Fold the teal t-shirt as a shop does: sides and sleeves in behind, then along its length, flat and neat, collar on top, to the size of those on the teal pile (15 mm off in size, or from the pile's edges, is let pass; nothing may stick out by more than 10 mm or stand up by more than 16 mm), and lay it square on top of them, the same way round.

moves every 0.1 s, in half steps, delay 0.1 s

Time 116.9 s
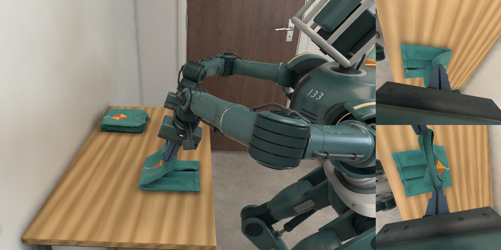C527 R486620471466592482406466502004e536582549 L485619436466592520406465503002e535558359

hold
hold
hold
hold
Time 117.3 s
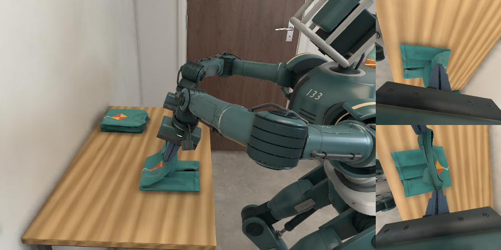C527 R485620472466592482406466502004e535582549 L484619436467592520406466503002e535558359

R506504501501500506500 L506504501501500506500
R512508503501500512500 L512508503501500512500
R519512504500500516500 L519510504500500516500
R519514504500502518500 L519512504500500518500
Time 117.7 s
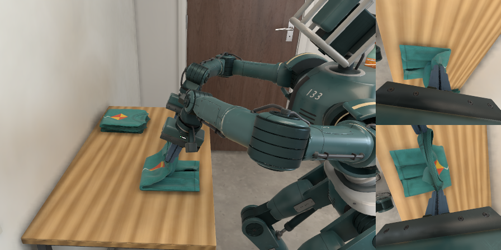C527 R487622472460590482409460502004e537583552 L486621437460590520409459502002e536558358

R521520506502502520500 L521518504500500520500
R523522503503502522500 L523522503500502520500
R523526503501500522500 L523524503501502522500
R523528503501500524500 L523526503501500524500
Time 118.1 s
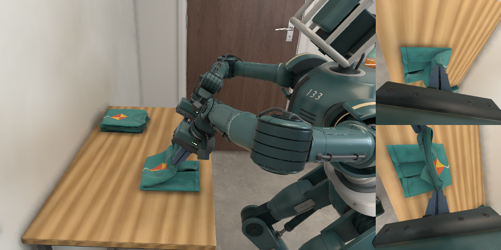C527 R491626473446582482416446503004e539586555 L491625438447583521416446503002e536559356

R521530504503500524500 L520528502503500524500
R518532502503500522500 L520532500503500522500
R516534502500502520500 L518532500500500520500
R516532500500502520500 L516530500500500520500e489526507
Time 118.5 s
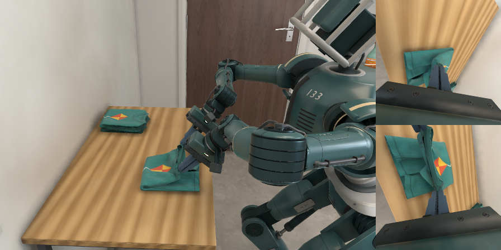C527 R496632473434573483426433503004e541592557 L495631438435573521426433502002e534565356

R514530500502500518500 L514528500500500518500
R512526499502500514500 L512524499500500514500
R506514499501500508500 L506514499501500508500
hold
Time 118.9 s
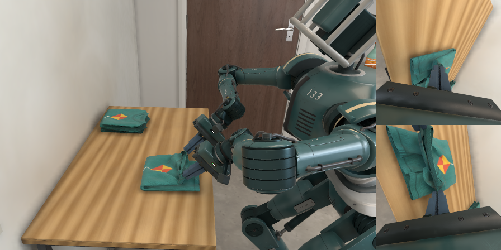C527 R498637473427566483433426502004e542597557 L497636438428566522433426502002e533570357

R500500500
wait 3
R506502501500500502500 L506502499500500502500
R512506501499500504500 L514506498500500504500
R516512500499500506500 L518510498499500506500
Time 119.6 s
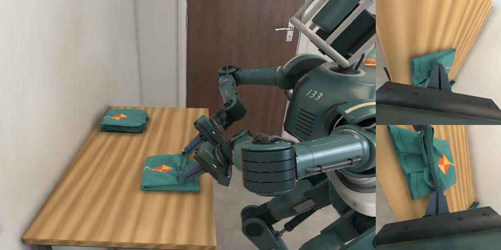C527 R499637473426565483434425502004e543598557 L498637438427565522434425502002e533571357

R518514500501500508500 L518514500499500508500
R518516500501500508500 L516516500499500508500
R514518500501500508500 L516518500501500508500e492514513
R510518501 L512518501501500506500e488486530
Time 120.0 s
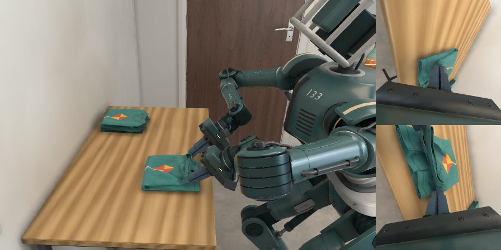C527 R502640473423561483438422502004e544601557 L501639438424561521438422502002e531575359

R508514499500500504500 L510516501500500504500e484456546
R506508499 L504508498e490460535
hold
hold
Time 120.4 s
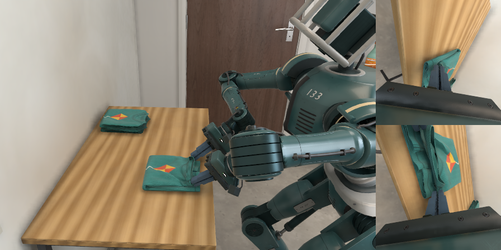C527 R504643473421559483440420502004e544603557 L503642438422559522440420502002e529569365

hold
hold
hold
R498498500500500500506 L498498500500500502510
R496496500500500500511 L496496500500500500512
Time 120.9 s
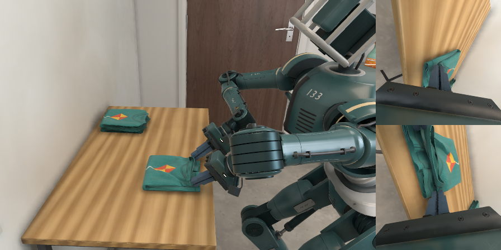C527 R504643472421559483440420502008e544603557 L503642437422559522440420502004e529569365

R496496500 L496494500
R496496500500500500505 L496492500500500500507
R496494500 L496494500
R496494500 L496494500
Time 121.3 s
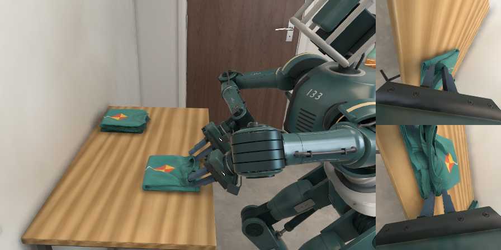C527 R503642473421559483440420502020e544602557 L502641438422559522440420502020e529568365

hold
R500498500 L500498500
R506494501 L506494497
R514488502 L514488496
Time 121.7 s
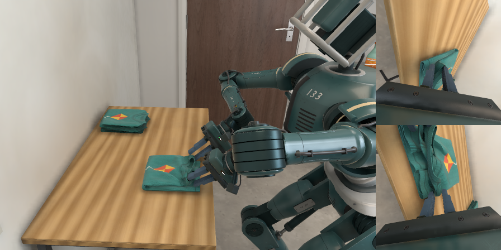C527 R503641473421559483440420502020e544602557 L502640437422559522440420502020e530567364

R523480505 L521480493
R525474507500500498500e500486504 L525474491500498498500
R517468506499500488500e497470508 L517470490499498488500
R507464505499500478500 L507464491497500478500
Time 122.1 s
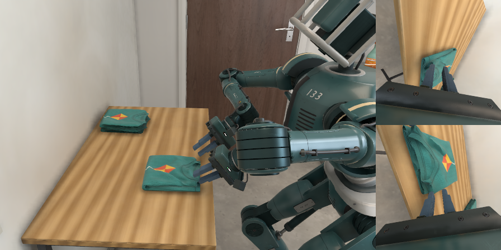C527 R507636474423562483437422502020e544599559 L506635436424562521437422502020e532563362

R502460504498500470500 L501460490498500470500
R502458504498500468500 L501458490498500468500
R502460504498500470500 L501462492499500472500e538446479
R502466504499500476500 L501468494499498476500
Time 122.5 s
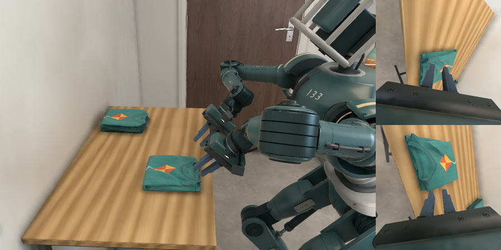C527 R508628475438576483422437503020e543590560 L507626434439576521423437503020e540551356

R502480502500500486500 L500480496500498484500
R502494500499500494500
hold
hold
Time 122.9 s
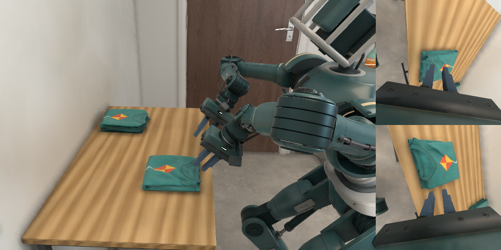C527 R508625475443580483418443503020e543588560 L507624433444580520418443502020e542548355

R484502498499500494507 L486504502499500494507
R469504494500500486516 L470506506500500486516
R457506491499500478500 L457510509500500480500
R455510491499500476516 L455512510499500476515
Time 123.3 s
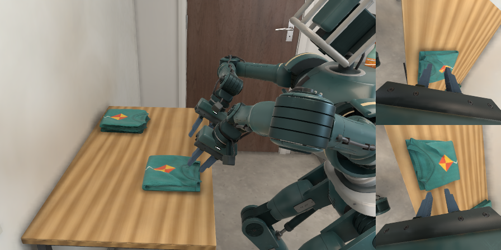C527 R503626474450585483413450503036e541587558 L502625434451585520414450502036e541549356

R453514492499500474500 L453514510499502472500
R453516492499500472514 L453516510499502472514
R452516490498498470500 L455520512498500470500
R454518489498500468511 L457522511498500468511
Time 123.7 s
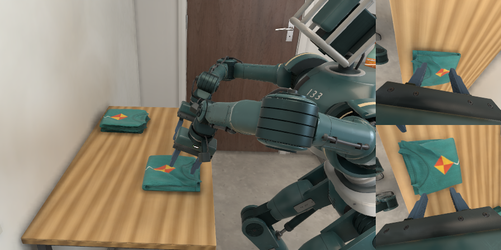C527 R493629472469593483405469503058e537588552 L492628436470593520405469503058e536552361

R459524491496500470500 L459524511500500470500e468530538
R463528490497500472507 L461526511501500472507
R469530492499500474500 L467530510499500474500
R473532493499500476500 L475532509499500476500
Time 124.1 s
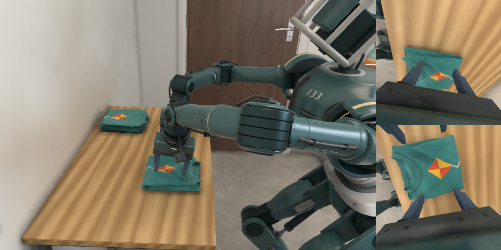C527 R485635471490598482401490503073e532590543 L484634439491598519401490503073e530559369

R483532496498500482500 L485532506500500482500
R494530499499500490500e494508485 L495532505499500490500
R500530500501500496500e500504496 L500530502500500496500
R500528500500500500503 L500528500500500500503
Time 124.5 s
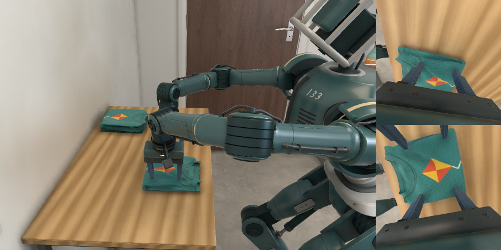C527 R483642470499598481400500503073e531592539 L482640440500598519400500504073e526565373

R500526498500500500500 L500526500
R500522500 L500522500
R500512500500500500497 L500514500500500500497
hold
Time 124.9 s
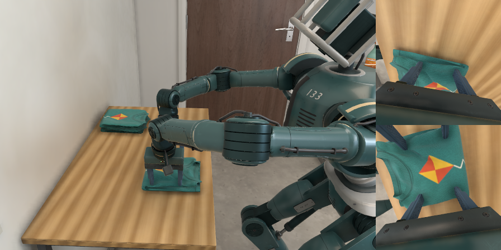C527 R483646470499598481400500503073e531594539 L482645440500598519400499503075e526568374

L500500500500500500490
hold
L500500500500500500510
hold
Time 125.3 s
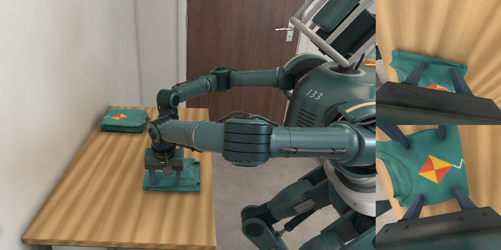C527 R483646470499598481400500503073e531594539 L482645440500598519400499503067e526568374

R500502500500500500503
hold
hold
R500500500500500500497
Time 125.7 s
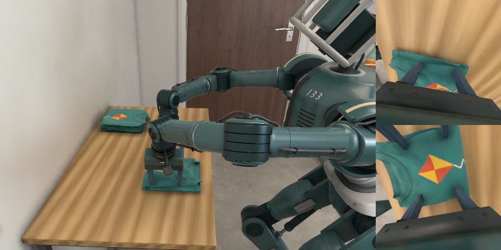C527 R483646470499598481400500503076e531594539 L482645440500598519400499503075e526568374

hold
R500502498 L500502500
R500504498 L500504502
L500506502
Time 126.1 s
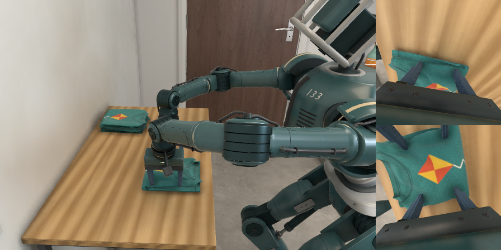C527 R483646470499598481400500503073e531594539 L482645440500598519400499503075e526568374

R500504500
R500504500 L500504500
R500504500500500500503 L500504500
R500504500 L500506500
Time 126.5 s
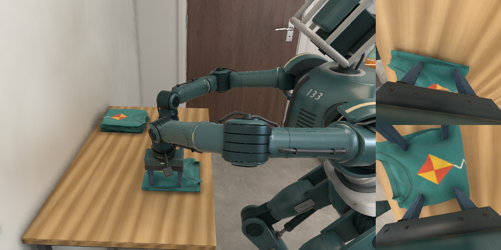C527 R483647470499598481400500503076e531594539 L482646440500598519400499503075e526568374

R500504500500500500497
hold
hold
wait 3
R500502498500500500503
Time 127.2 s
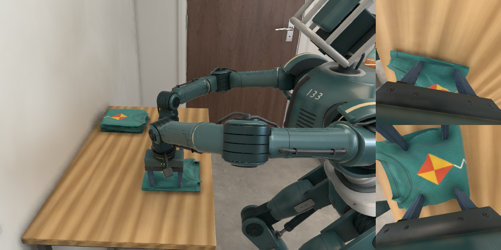C527 R483647470499598481400500503073e531594539 L482646440500598519400499503075e526568374

hold
R500502500500500500497 L500504502
R500502500 L502504502
R504504500 L506502499
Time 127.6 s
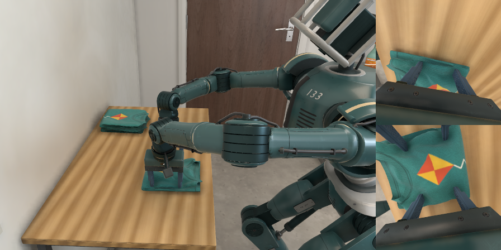C527 R483647470499598481400499503073e531595539 L482647440500598519400499503075e526568374

R510504499 L510502499
R516502500 L514502500
R518502500 L518502500
R520502500500500498503 L520502500
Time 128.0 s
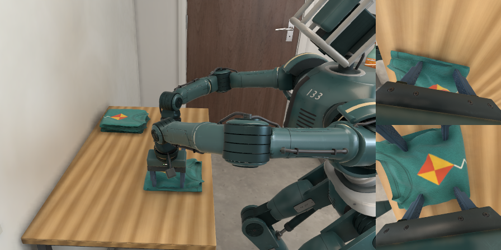C527 R486648469499598481400499503073e532595540 L485647440500598519400499504075e526568373

R518504500 L518502498
R516504500 L516504498
R512502501502500500497 L512504501
hold
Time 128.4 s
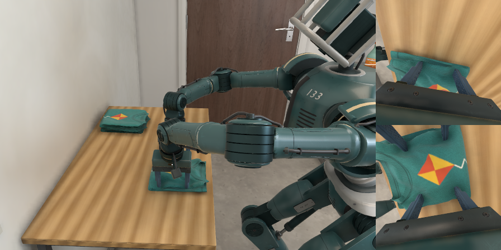C527 R489648469499598481400499503073e533595542 L488647440500598519400499503075e527567371

R502502500
L502502500
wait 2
R500502500500500498503
hold
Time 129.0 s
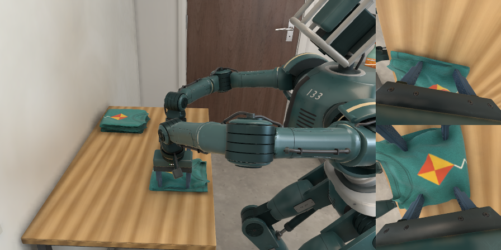C527 R489648469499598481400499503073e533595542 L488647440500598519400499503075e527567371

hold
R500502500500500500497
R500504500
R504504500 L506504499
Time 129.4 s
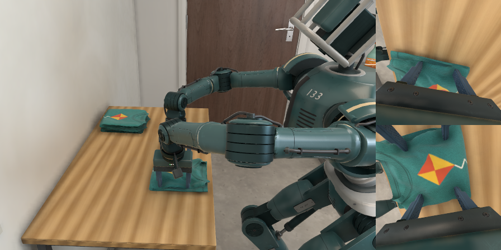C527 R489648469499598481400500503073e533595542 L488647440500598519400499503075e527567371

R510502499 L510504499
R516502500 L516502500
R522504499 L522502499
R526504499500500498503 L526502499
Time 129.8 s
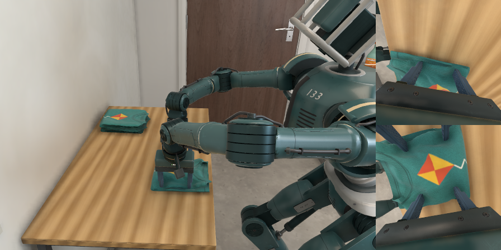C527 R491648469499598481400499503073e533596543 L490647440500598519400499504075e527566370

R528502499 L528502499
R530502500500500498497 L530504498
R530504500 L532504498
R530504498 L530502498
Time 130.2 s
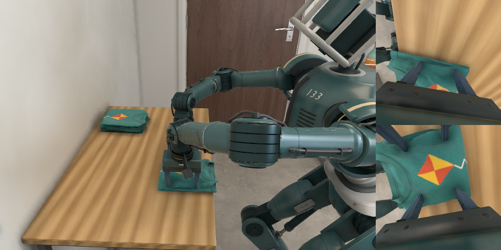C527 R497648469499598481400500503073e535596546 L496647440500598519400499503075e529564368

R528504499 L528502499
R524502499 L524502499
R520502500 L522502497
R518504500 L518504498
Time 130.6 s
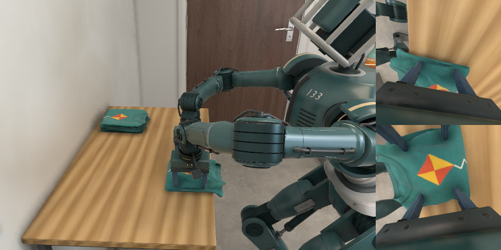C527 R502648469499598481400500503073e536597547 L501647440500598519400499503075e530563366

R512504501 L512504499
R508504501
L504502500
L502502500
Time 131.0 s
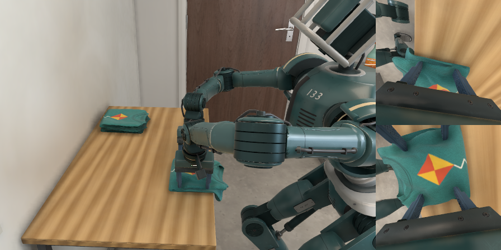C527 R504648469499598481400500503073e536597548 L503647439500598519400499504075e530563366

hold
R500502500
R500492502 L500494498
R500472504 L499472494500500498500
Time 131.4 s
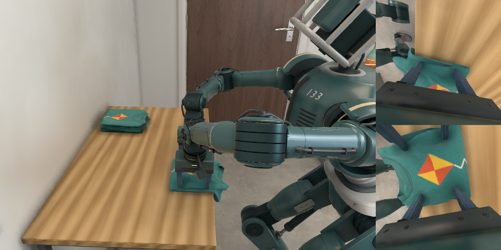C527 R504648469499598481400500503073e536597548 L504647439500598519400499504075e530563366

R501454506500500504505 L499454492500500502503
R501446506501500510500 L499446492501500510500
R502448504502502518507 L499450494500500516507
R502456504501500524500 L500456496501500522500
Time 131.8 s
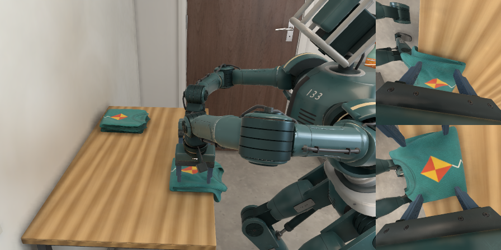C527 R505638470495598481400495503081e537592550 L504638438496598520400495503082e533557362

R504466503501500526503 L502464498501500526500
R504476501501500522500 L504476500501500524500
R502486500502500516500 L504486501500500516500e512476499
R500496500501500508500 L502494502501500508500
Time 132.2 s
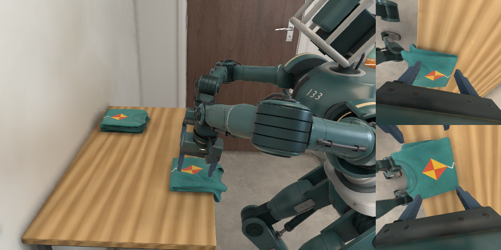C527 R505632470478596482402478503085e538589553 L504631437479596520402478503082e537552360

L500498500500500502503
hold
L500502500
hold
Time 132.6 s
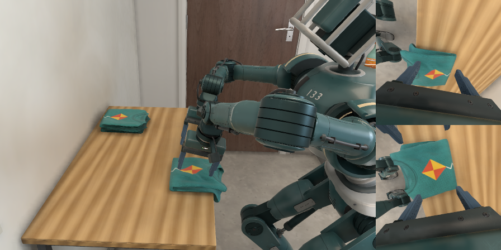C527 R505631470476595482403476503085e538589553 L504630437478595520403476503085e537551360

hold
hold
B497500500
B486499500
B471499500
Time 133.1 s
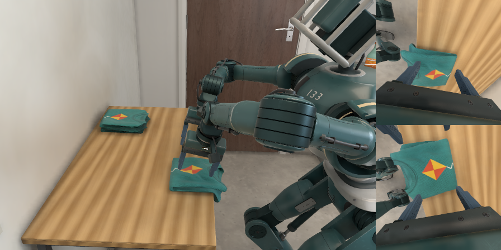C527 R507632470476596482403477503085e540589553 L506631438478595520403477503085e539551360

B456498500
B446498500
B443498500
B447498500
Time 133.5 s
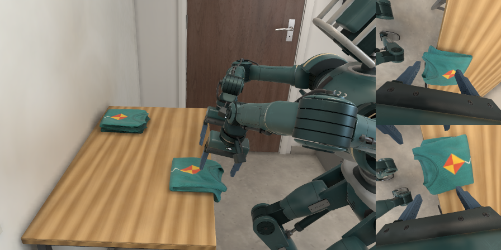C527 R528631471476595482403476503085e560589553 L527631438478595520403477503085e560551360

B458499500
B473499500
hold
hold
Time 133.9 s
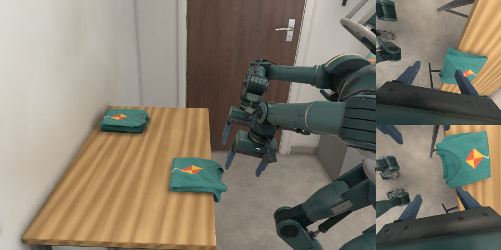C527 R541631471476595482403476503085e573589553 L540630438477595520403476503085e573551360

hold
hold
hold
hold
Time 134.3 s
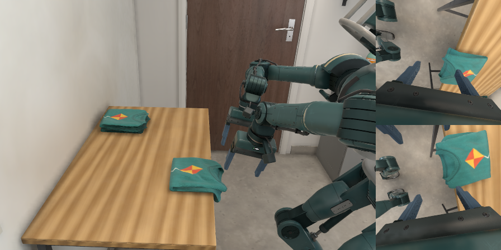C527 R540631471476595482403476503085e572589553 L539631438478595520403477503085e572551360

R500498500500500502503 L500498500
R498490498501500508500 L498490500501500508500
R496482497500500514500 L494482501500500516504
R494476497500500520500 L494474501500500520500
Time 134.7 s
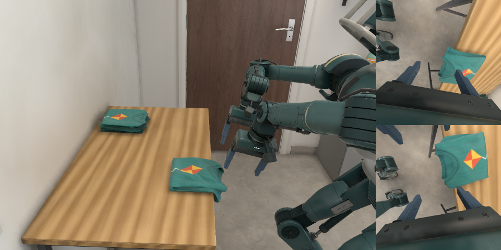C527 R540630470471594482404471503088e572588553 L538629438473594520404471503085e573550360

R492472497501500522505 L492470503501500522508
R492468497501500526500 L492468503501500526500
R491466495501500528504 L492466503501500528503
R492466497502500532500 L492464501502500532500
